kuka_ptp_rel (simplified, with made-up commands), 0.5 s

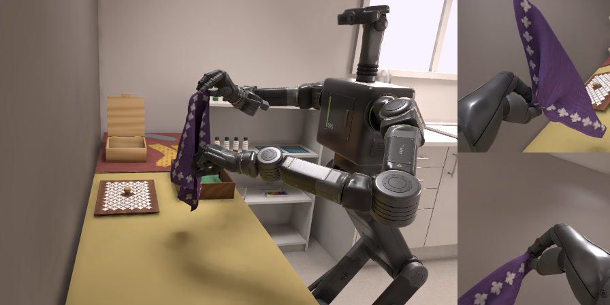R joints 80 39 -83 119 -32 -56 100, 539 -12 452, 88 41 -24, 22 11 97, 0, tips 14 39 125, 24 48 125, 7 50 126, -10 43 56, -22 42 51. L joints 54 50 -65 108 7 -20 61, 563 104 234, 58 -41 -70, -58 40 -71, 0, tips 14 -36 125, 23 -49 125, 8 -49 126, -10 -43 56, -22 -41 51. Torso joints 341. Base. Camera 755 1088 587, -26 -92 -28, -96 25 7

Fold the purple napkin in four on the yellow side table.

R: GRIP(0.4)
L: PTP_REL {A1 -0.15, A2 -0.37, A3 0.10, A4 0.07, A5 -0.21, A6 -0.36, A7 -0.03}
